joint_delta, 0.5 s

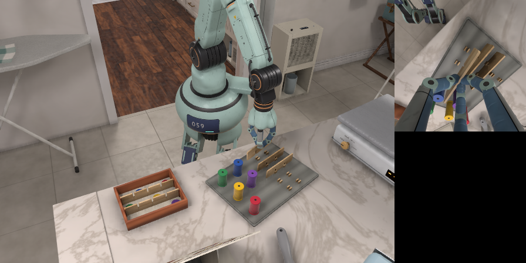R joints -42 11 124 -8 35 -11, 286 269 90, 5 6 -100, 51 86 7, 0, tips 0 -10 145, 5 4 145, -4 4 145. Torso joints 273. Base. Camera 1156 312 882, -72 -22 -65, -28 96 -2

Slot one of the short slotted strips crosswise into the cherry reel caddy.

R630439537523360209542t500530478i465480464m534479462 B500500500
